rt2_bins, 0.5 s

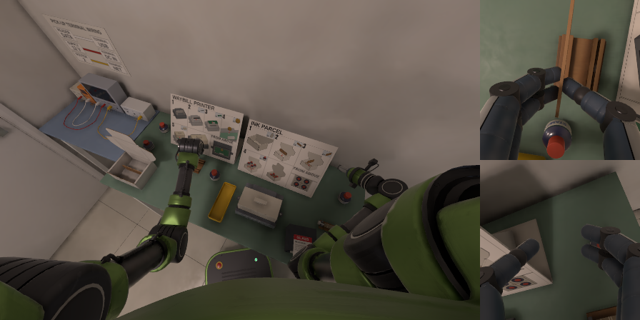R 393 -527 209, 48 -31 -82, -68 -72 -13, 44, tips 0 -31 145, 12 30 146, -12 30 146. L 618 171 120, 9 35 -93, 88 -46 -9, 0, tips 0 9 144, 12 -5 146, -12 -6 146. Base. Camera 100 -10 929, 51 -7 -86, -13 -99 0

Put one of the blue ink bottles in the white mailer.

0 101 95 73 162 172 111 166 128 128 128 128 128 128 128 128 128 128 128 128 128 128 128 255 128 128 128 128 128 128 128 128 128 128 128 128
